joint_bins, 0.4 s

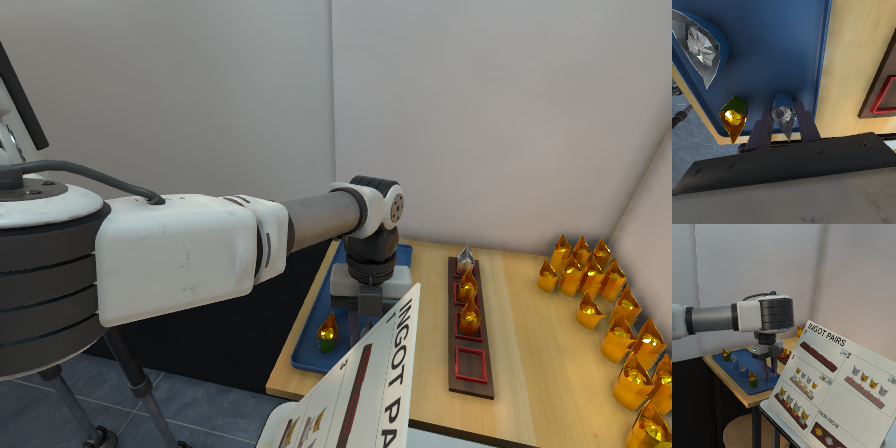R joints 36 97 -107 107 -92 79 -27, 707 94 781, 2 -14 -99, 99 14 0, 32. Torso joints 599. Base. Camera 754 -297 1233, -20 83 -53, 98 22 -2

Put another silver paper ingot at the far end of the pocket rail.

130 136 138 128 139 135 124 72 128 128 128 128
